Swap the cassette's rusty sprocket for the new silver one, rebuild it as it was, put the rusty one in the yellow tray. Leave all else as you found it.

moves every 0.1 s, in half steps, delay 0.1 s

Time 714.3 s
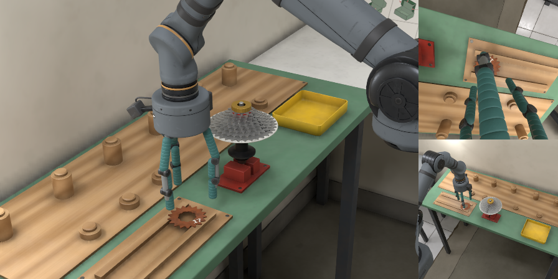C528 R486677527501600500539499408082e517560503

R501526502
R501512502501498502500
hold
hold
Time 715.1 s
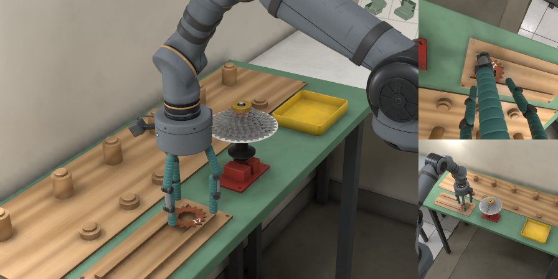C528 R486684527500600500544500410082e516564504

R498512501
R500510500
R500506500
R499504498
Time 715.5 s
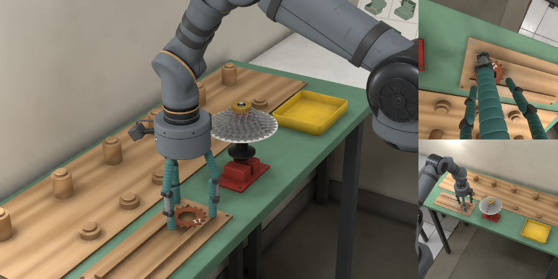C528 R486687528500600500544500410082e515566505

hold
R500504500
hold
R500504500
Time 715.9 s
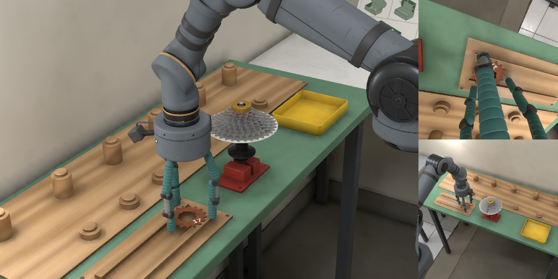C528 R486687527500600500544500410082e515567505

R500504500
R500500500
hold
hold
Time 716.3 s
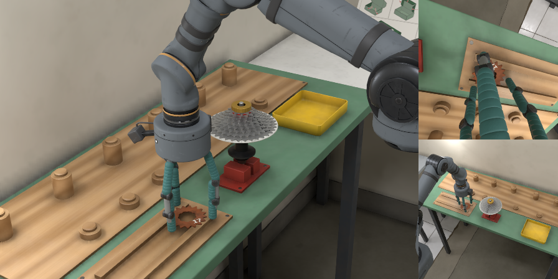C528 R486687527500600500544500410082e515567505

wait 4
R500500500500500500486
hold
hold
R498502501
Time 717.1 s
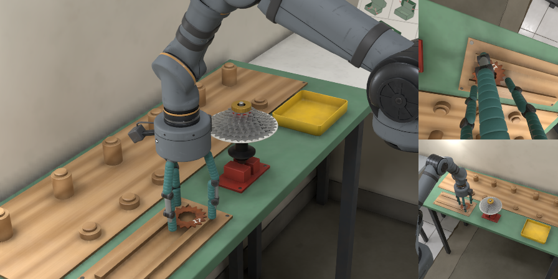C528 R486687527500600500544500410073e515567505

hold
hold
R498504501500500500495
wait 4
R497492500
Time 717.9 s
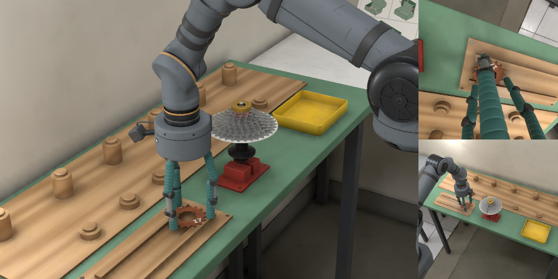C528 R486687528500600500544500410072e515567505

R499478498
R502456499
R502436499
R500414500
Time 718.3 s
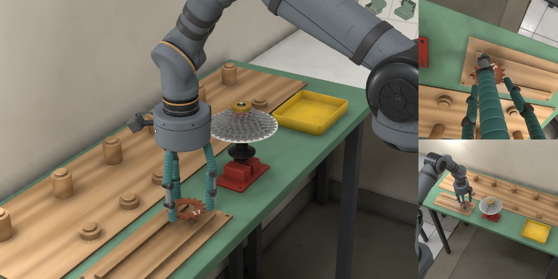C528 R486678527500600501544501410072e517560503

R500402500
R500396500
R500396500
R500410500497500500500
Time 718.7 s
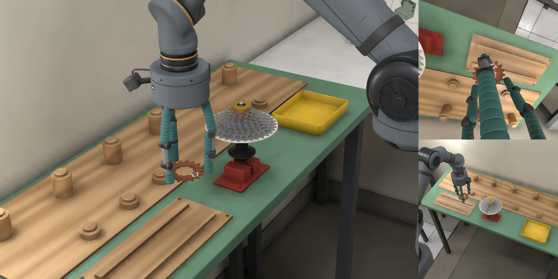C528 R486659527500600501544501410072e522550499

R500430500
R500454500
R500472500
R498486501
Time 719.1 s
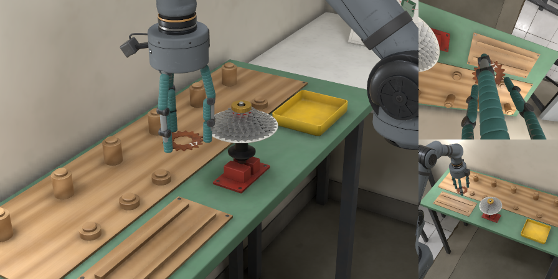C528 R486644527500600500544500410072e528543496

R500496500
hold
hold
B500499500
B500491500
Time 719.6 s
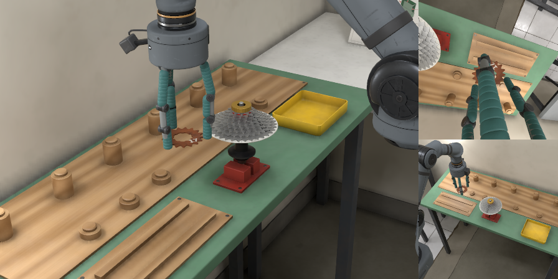C528 R486644527500600500544500410072e528543496

B500477500
B500462499
B500451499
B500447499
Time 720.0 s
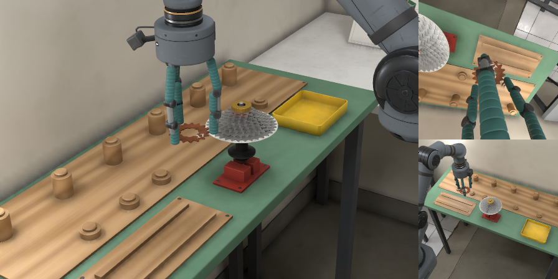C528 R492644537500600500544500410072e536543508

B500450499
B500460500
hold
hold
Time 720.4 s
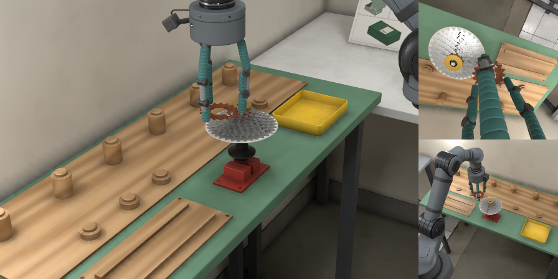C528 R504644554500600499543500410072e545543521

hold
hold
hold
hold
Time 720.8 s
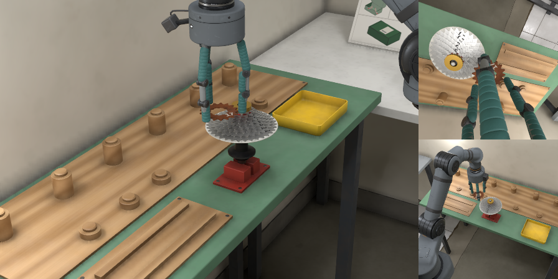C528 R503644553500600500544500410072e545543521

hold
hold
hold
hold
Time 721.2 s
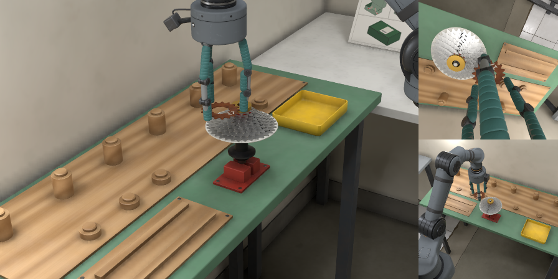C528 R503644553500600500544500410072e545543521

R507500510
R513500518
R524500534
R536500550
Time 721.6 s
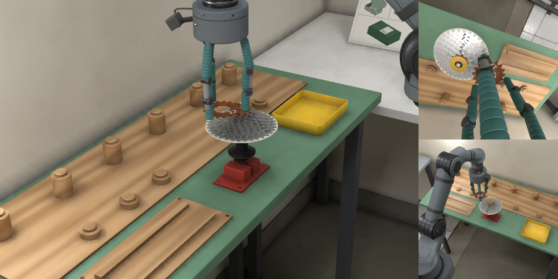C528 R505644556500600500544500410072e547543524

R546500568
R555500581
R560500585
R562498586
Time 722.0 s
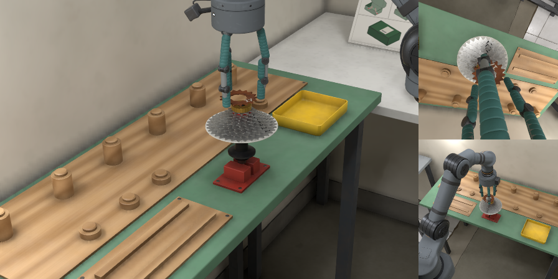C528 R516644572500600500544500410072e553544535

R560500587
R561500589
R561500589
R562500586
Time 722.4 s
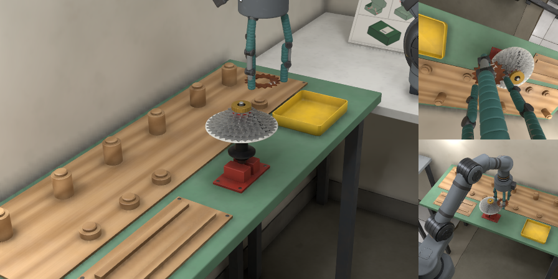C528 R529644591500600499544499410072e561548548

R560500587
R560500587
R561504589
R560510587
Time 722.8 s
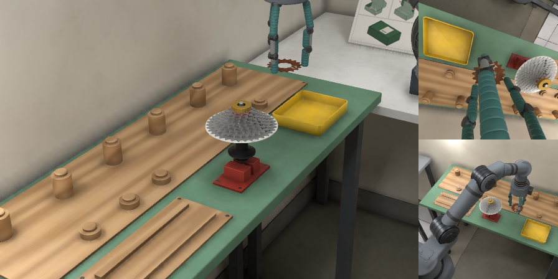C528 R543644610501600499544499410072e569555562

R558524584
R554540579
R546564568
R533584553
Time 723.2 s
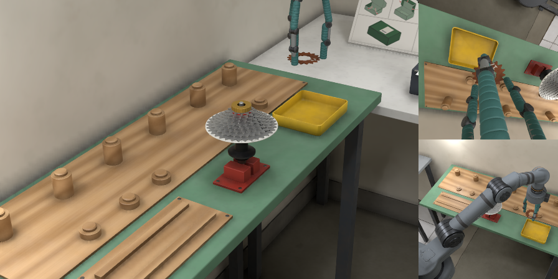C528 R555651628501600499543499410072e577571576

R520594535504500502500
R510594520
R501582509
R496568505
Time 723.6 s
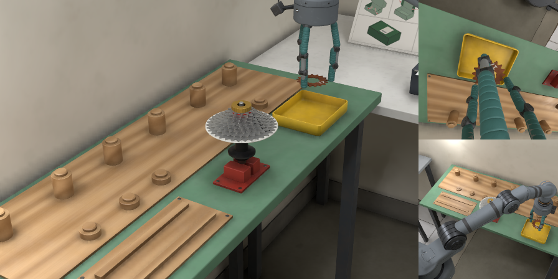C528 R560669634500600499543499410072e579582580

R497548502
R497528500
R497510500
hold
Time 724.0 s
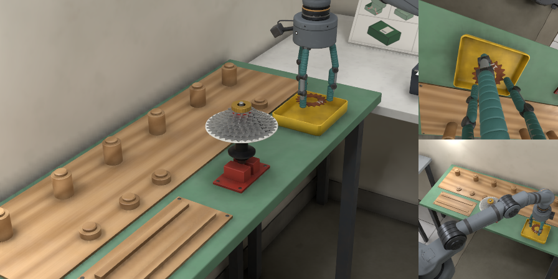C528 R559680635500600500544500410072e579590581

R500500500
hold
hold
R500504500
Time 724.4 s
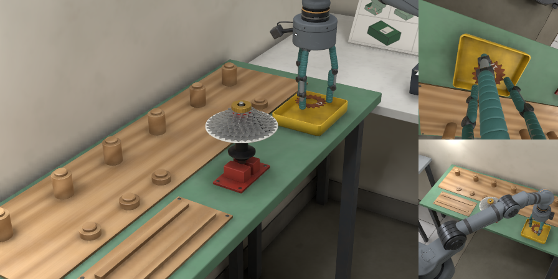C528 R559680635500600500544500410072e579590581

R502510499
R502518499
R500524497
R502526499
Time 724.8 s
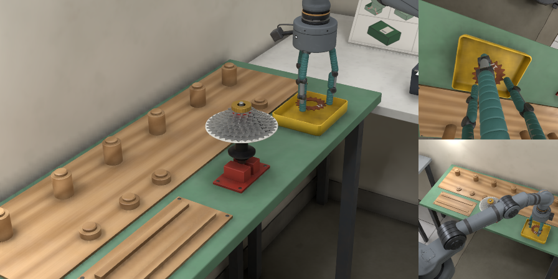C528 R559683634500600500543500410072e578592581

R502524499
R502518499
R502512499
R500506500
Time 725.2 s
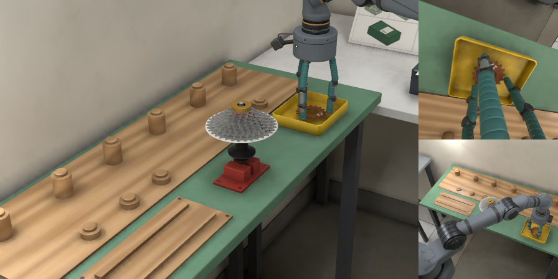C528 R560688634500600500544500410072e579594581

hold
hold
hold
R500500497
R499502498
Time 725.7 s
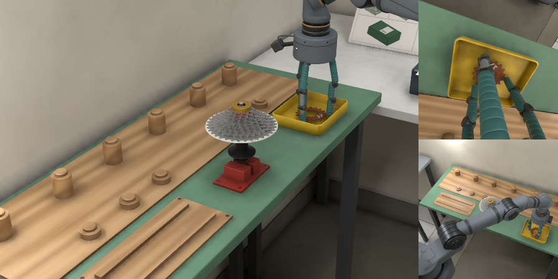C528 R560688634500600500544500410072e578595581

R500504500
R500504500
R500504500
R500504500
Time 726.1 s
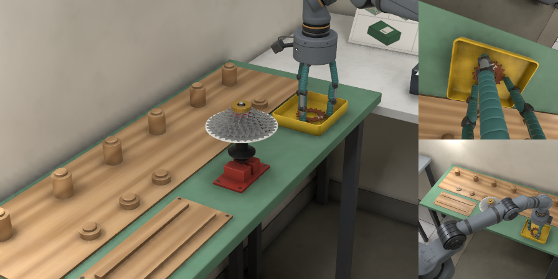C528 R560689634500600500543500410072e578595581

R500506500
R500506500
R500500500
hold
